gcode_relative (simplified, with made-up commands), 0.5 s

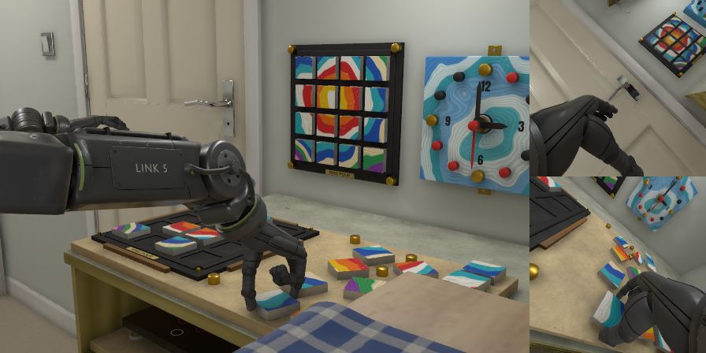R 447 -437 36, 0 0 -100, 100 -3 0, 35, tips 12 6 105, 13 70 105, 5 36 62, -8 34 55, -18 33 50. L 500 379 130, 71 0 -71, -71 0 -71, 81, tips 13 10 103, 18 -89 104, 3 -90 105, -11 -90 102, -24 -88 86. Base. Camera 68 -1014 344, 52 83 -21, 84 -54 -1

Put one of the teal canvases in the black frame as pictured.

T1 G91 G1 X-0.5 Y-0.4 Z1.4 A0.0 B0.0 C0.0 S15.4
T1 M100 (thumb) 0.9 11.0 -1.0
T1 M100 (index) 0.8 -13.3 -1.9
T1 M100 (middle) 0.0 0.0 -3.1
T1 M100 (ring) 0.0 -0.8 -2.5
T1 M100 (little) 0.6 0.0 -1.4
